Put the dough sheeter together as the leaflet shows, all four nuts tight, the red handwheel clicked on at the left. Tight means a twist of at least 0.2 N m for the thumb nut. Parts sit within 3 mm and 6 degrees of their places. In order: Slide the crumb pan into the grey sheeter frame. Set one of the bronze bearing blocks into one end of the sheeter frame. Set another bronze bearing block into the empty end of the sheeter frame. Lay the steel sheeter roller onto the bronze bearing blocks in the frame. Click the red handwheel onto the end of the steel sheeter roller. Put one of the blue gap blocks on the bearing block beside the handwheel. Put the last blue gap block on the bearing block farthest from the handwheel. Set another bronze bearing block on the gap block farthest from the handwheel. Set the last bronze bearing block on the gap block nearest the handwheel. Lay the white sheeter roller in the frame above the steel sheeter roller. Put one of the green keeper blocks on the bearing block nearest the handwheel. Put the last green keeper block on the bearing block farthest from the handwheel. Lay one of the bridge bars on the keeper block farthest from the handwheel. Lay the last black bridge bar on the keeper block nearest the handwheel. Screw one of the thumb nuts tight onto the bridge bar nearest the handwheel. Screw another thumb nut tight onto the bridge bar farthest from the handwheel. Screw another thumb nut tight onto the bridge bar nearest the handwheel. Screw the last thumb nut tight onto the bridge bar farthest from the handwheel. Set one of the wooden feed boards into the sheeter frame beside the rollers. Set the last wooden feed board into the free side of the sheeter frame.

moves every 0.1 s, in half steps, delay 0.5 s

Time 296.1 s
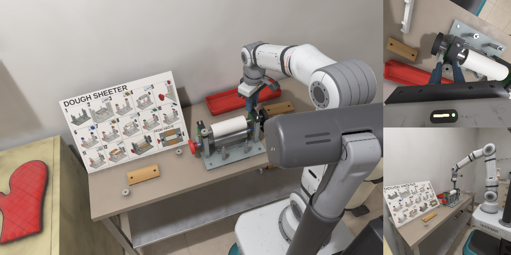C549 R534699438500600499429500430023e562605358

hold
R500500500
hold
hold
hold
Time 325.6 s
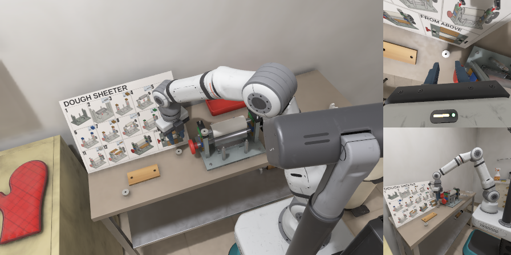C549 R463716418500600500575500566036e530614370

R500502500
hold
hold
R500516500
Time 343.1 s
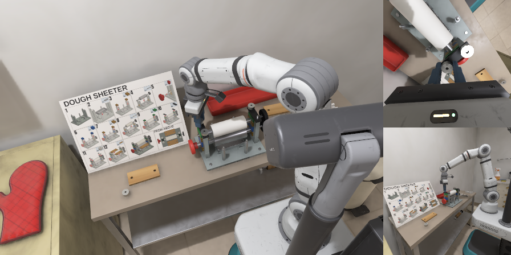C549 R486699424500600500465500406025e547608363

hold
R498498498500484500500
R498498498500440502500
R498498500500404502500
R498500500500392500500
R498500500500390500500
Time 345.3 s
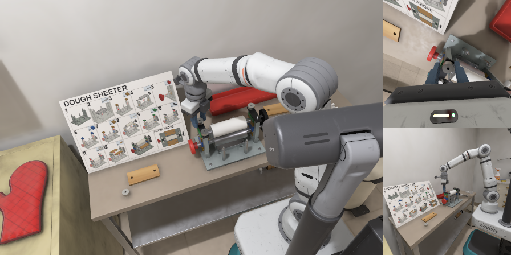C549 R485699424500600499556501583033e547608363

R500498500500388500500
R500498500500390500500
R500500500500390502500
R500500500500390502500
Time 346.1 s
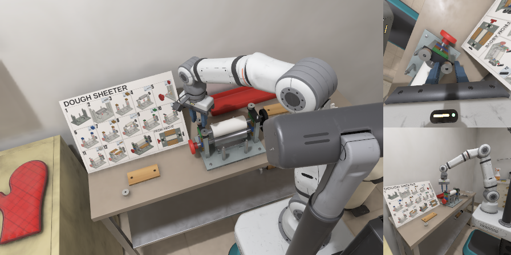C549 R485699424501600499412501548033e547608363

R500500500
R500500500500500500467
hold
hold
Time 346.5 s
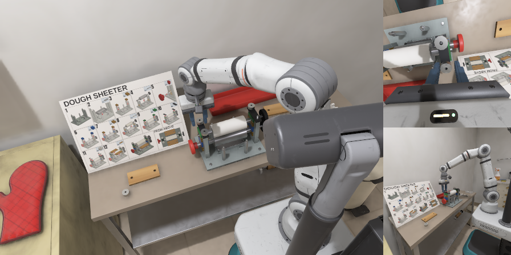C549 R485699424500600500406500467033e547608363

hold
hold
hold
hold
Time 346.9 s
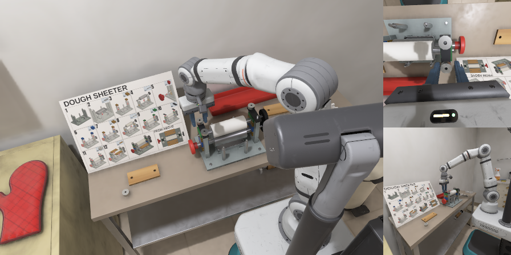C549 R485699424501600500406500465033e547608363

hold
R496500498500546502500
R496500498500594502500
R496500498500610500500
R496500498500612500500
R496498498500612500500
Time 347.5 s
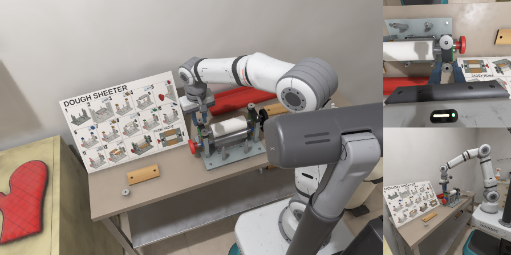C549 R486699424501600500406501465025e547608363

R496498498500612500500
R496498498500612500500
R496498498500612500500
R496498498500612500500
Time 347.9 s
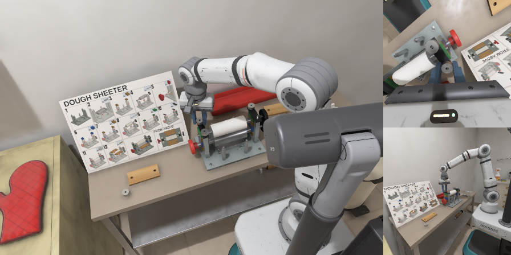C549 R486699424501600499404501528025e547608363

R496498498500612500500
R496498498500612500500
R496498498500612500500
R496498498500612500500
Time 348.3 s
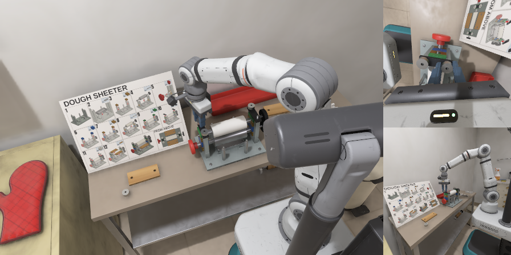C549 R486699424500600499466501594025e547608363

R496498498500612500500
R496498498500612500500
R496498498500612500500
R496498498500612500500
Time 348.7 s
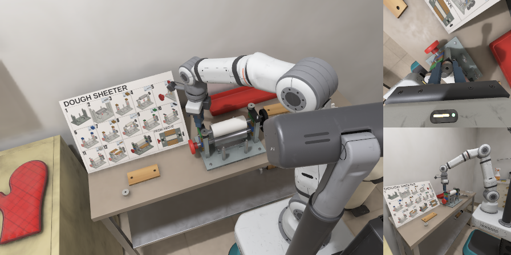C549 R486699424500600499538501593025e547608363

R496498498500612500500
R496498498500612500500
R496498498500612500500
R496498498500612500500
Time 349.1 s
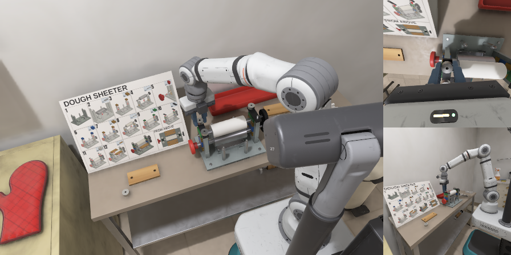C549 R486699424500600499597500524025e547608363

R496498498500612500500
R496498498500614500500
R496498498500614500500
R496498498500612500500
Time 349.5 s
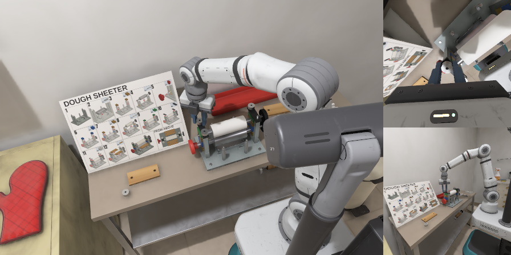C549 R486699424500600499589500454025e547608363

R496498498500604500500
R496498498500566500500
hold
hold
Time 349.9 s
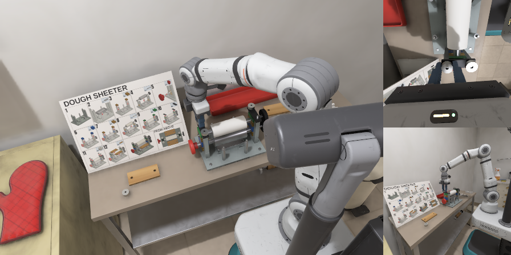C549 R486699424500600500524500403025e547607363

hold
R500500500
hold
hold
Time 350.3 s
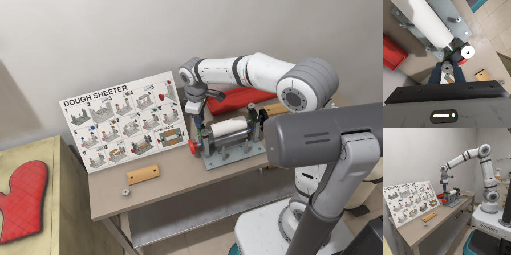C549 R486699424500600500466500406025e547608363

hold
R500500500500500500510
R500500500500500500508
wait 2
R498498498500484500500
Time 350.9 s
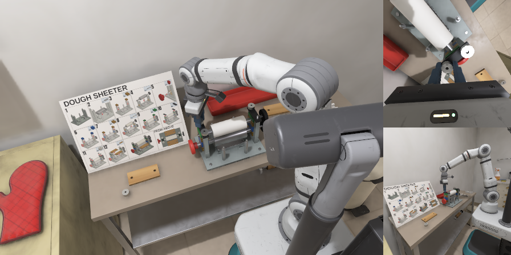C549 R486699424500600500465500406025e547608363

R498498498500442500500
R498498500500404500500
R498498500500392500500
R498500500500390500500
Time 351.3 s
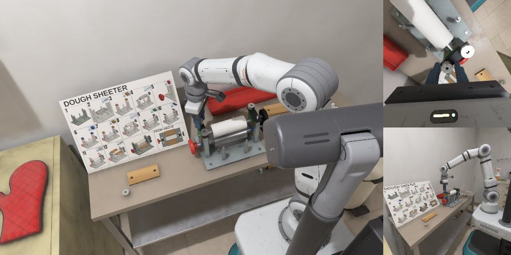C549 R486699424500600500465500406033e547608363

R500500500500390502500
R502500500500390500500
R500498500500390500500
R498500500500388500500
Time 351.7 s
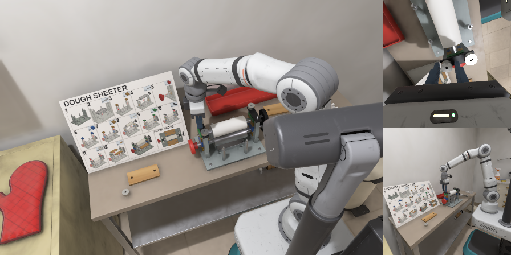C549 R485699424500600500525500403033e547608363

R500500500500388500500
R502500500500390500500
R500500500500390500500
R500500500500390500500
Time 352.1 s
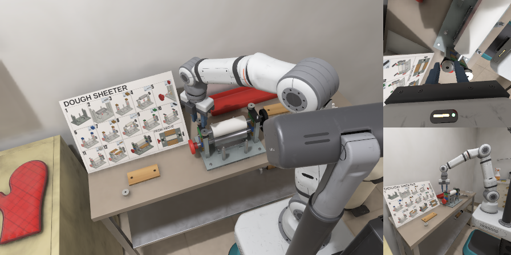C549 R485699424500600500583500444033e547607363

R500498498500390500500
R500498500500390500500
R500500500500390500500
R500500500500390500500
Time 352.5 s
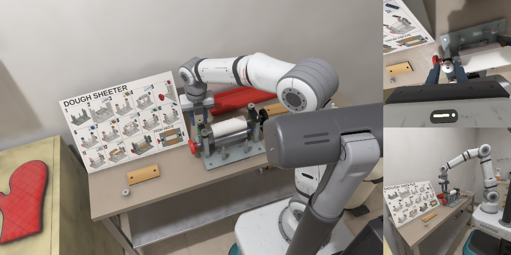C549 R485699424499600499597501525033e547607363

R502500500500388500500
R500500500502388500500
R500500500502390500500
R500498498500390500500
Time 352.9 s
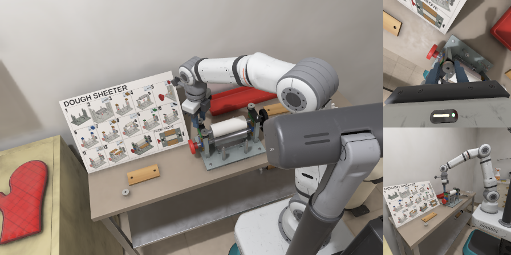C549 R485699424500600499547501588033e547608363

R500500500500390500500
R500500500500390500500
R500500500500390500500
R500498500500390500500
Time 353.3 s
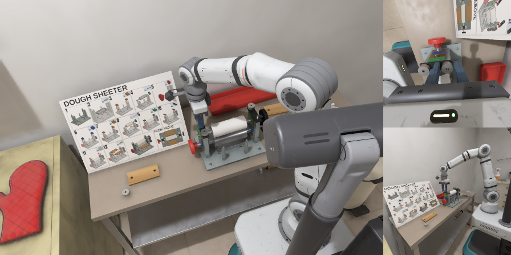C549 R485699424500600499466501594033e547608363

R500500500500390500500
R500500500500406500500
R500500500500448500500
hold
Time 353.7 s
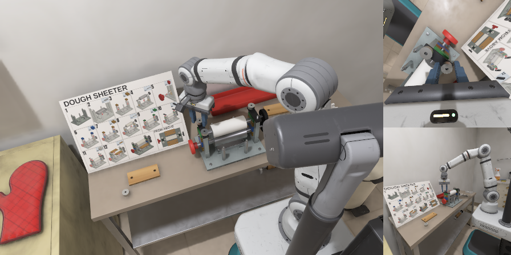C549 R485699424500600499407501538033e547608363

hold
R500500500500502502467
hold
R500498500500500500500
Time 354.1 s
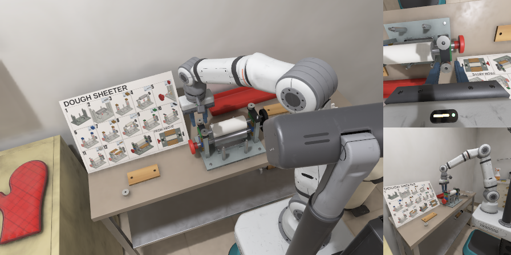C549 R485699424501600500406500466033e547608363

hold
hold
hold
hold
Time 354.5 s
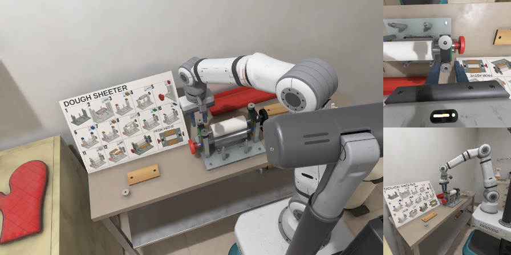C549 R485699424500600499406500465032e547608363

hold
R496498498500544500500
R496498498500586500500
R496498498500602500500
R496498498500604500500
R496498498500604500500
R496498498500604500500
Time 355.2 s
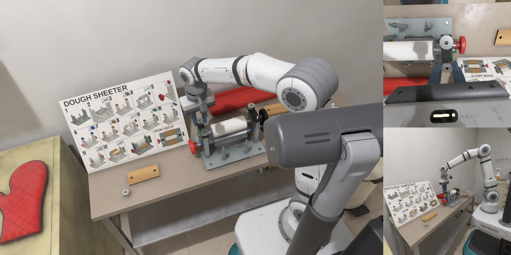C549 R486699424500600499407500465025e547608363

R496498498500604500500
R498498498500604500500
R498498498500604500500
R498498498500604500500
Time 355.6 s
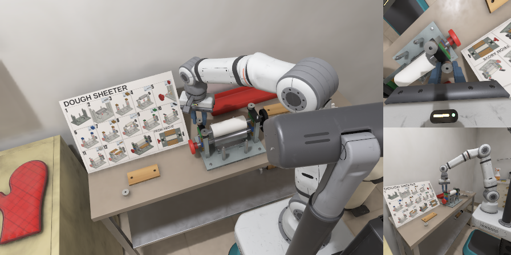C549 R486699424500600499406500533025e547608363

R498498498500604500500
R498498498500604500500
R498498498498604500500
R496498498498604500500
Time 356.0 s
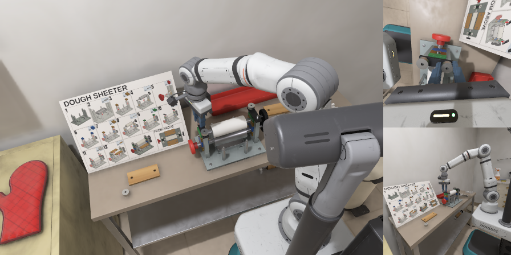C549 R486699424500600499465501594025e547608363

R496498498500604500500
R496498498500606500500
R496498498500606500500
R496498498500604500500
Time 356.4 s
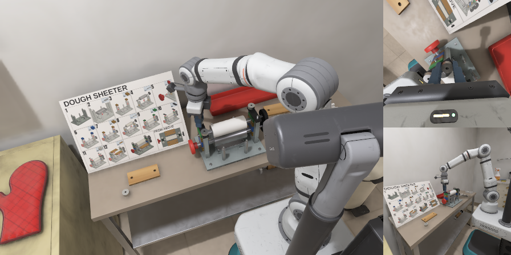C549 R486699424500600500531500595025e547608363

R496498498500604500500
R496498498500604500500
R496498498500604500500
R496498498500604500500
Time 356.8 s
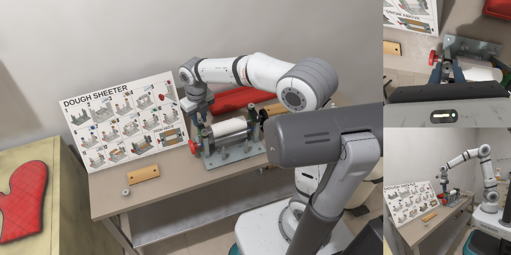C549 R486699424500600499589500546025e547608363

R496498498500604500500
R496498498500604500500
R496498498500604500500
R496498498500604500500
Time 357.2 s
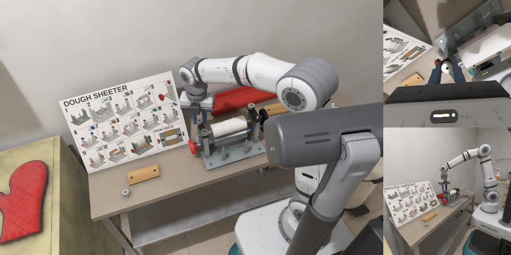C549 R486699424500600499595500470025e547608363

R496498498500604500500
R496498498500598500500
R496498498500562500500
hold
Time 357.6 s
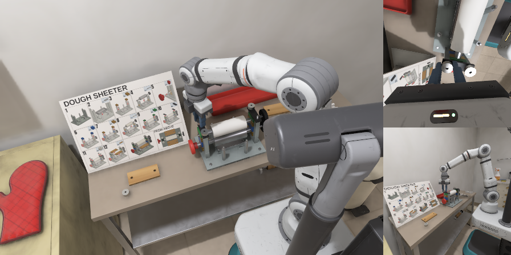C549 R486699424500600500547500412025e547608363

hold
hold
R500500500
hold
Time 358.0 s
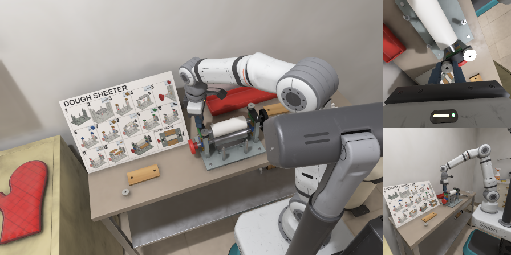C549 R486699424500600500474500403025e547608363

hold
hold
R500500500500500500510
R500500500500500500508
hold
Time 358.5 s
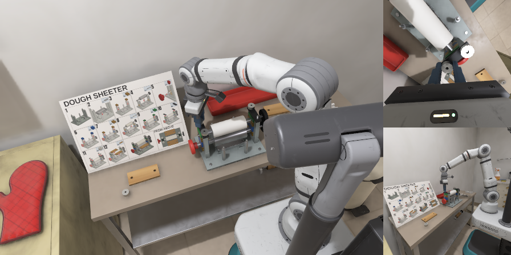C549 R486699424500600500465500406025e547608363

hold
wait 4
R498498498500484500500
R498498498500442502500
R498498500500404502500
